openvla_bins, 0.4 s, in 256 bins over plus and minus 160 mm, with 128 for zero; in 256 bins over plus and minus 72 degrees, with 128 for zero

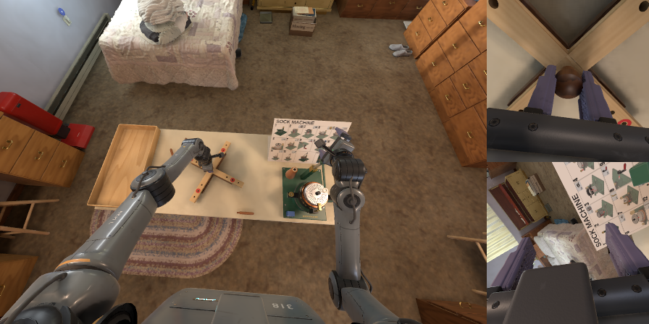R 350 -81 654, 21 -51 84, -34 76 55, 94. L -199 37 989, 0 36 93, 15 92 -36, 32. Base. Camera 1013, 0 -36 -93

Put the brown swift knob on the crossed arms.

128 128 128 128 128 128 255 128 128 128 128 128 127 124 128 128 128
